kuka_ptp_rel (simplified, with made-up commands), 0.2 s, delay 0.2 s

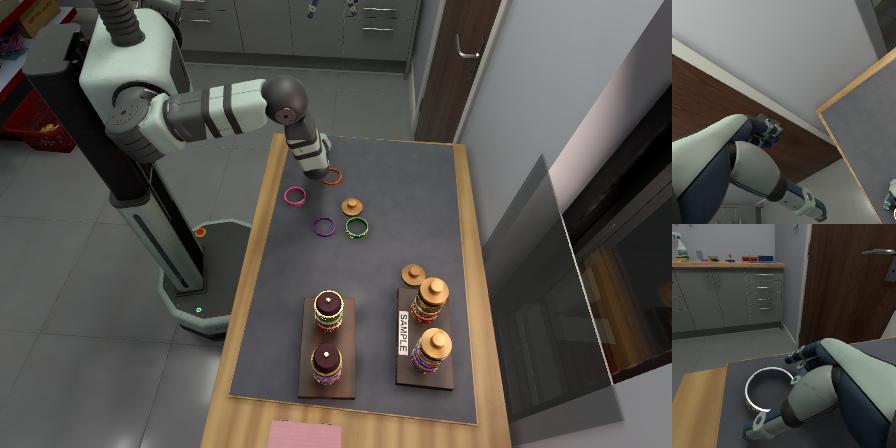R joints 106 5 4 100 -51 0 -22, 422 9 32, -44 58 -69, 79 61 0, 56, tips 13 -8 104, 12 86 105, 5 36 62, -8 34 55. L joints 154 2 64 78 72 -31 -16, 498 9 432, 0 0 -100, -100 0 0, 81, tips 13 10 103, 18 -89 104, 3 -89 105, -11 -90 102. Torso joints 762. Base. Camera 351 -865 893, 10 55 -83, 99 -17 1

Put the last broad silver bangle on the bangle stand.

R: PTP_REL {A1 -0.03, A2 0.01, A3 -0.02, A4 0.03, A5 -0.02, A6 0.03, A7 -0.06}
R: GRIP(33.0)
R: SET_thumb({thumb_x -0.9, thumb_y 2.2, thumb_z 0.3})
R: SET_index({index_x 0.0, index_y -3.2, index_z 0.0})
